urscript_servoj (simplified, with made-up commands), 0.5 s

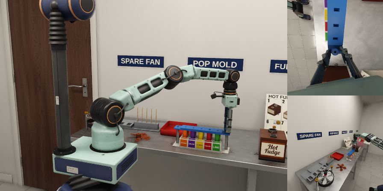R joints 29 68 -37 34 -146 -84 -156, 568 -434 134, 0 0 -100, 95 30 0, 39. Torso joints 336. Base. Camera -976 -534 615, 92 34 -20, 35 -94 0
servoj([0.5029, 1.1808, -0.6391, 0.6010, -2.5506, -1.4627, -2.7223])
rq_move(182)
set_torso([0.336])
set_base([0.000, 0.000, 0.0000])

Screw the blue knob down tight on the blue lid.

rq_move(212)
set_base([0.000, 0.000, -0.0001])
